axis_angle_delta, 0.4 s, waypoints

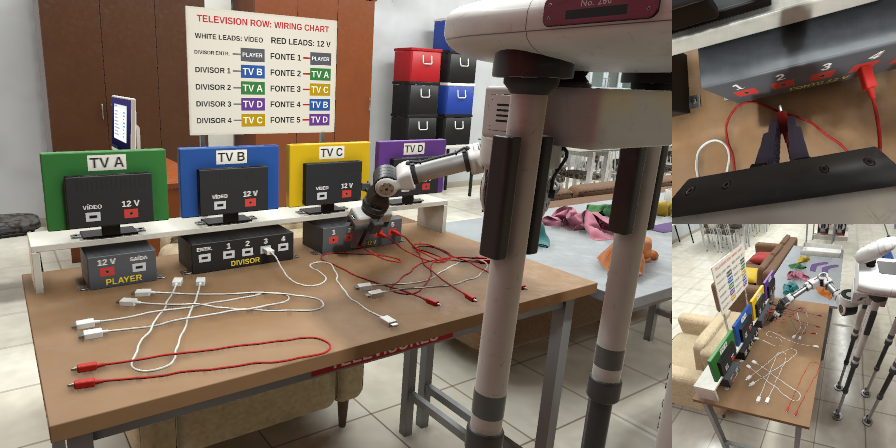R 816 -66 42, 51 0 -86, 1 -100 0, 12. Base. Camera -398 771 467, 82 -52 -25, -53 -85 3

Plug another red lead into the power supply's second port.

position: 0.6 -0.5 0.4; rotation: -0.01 0.00 -1.00 0.7; gripper: 0.0
base: 0.0 0.0 0.0
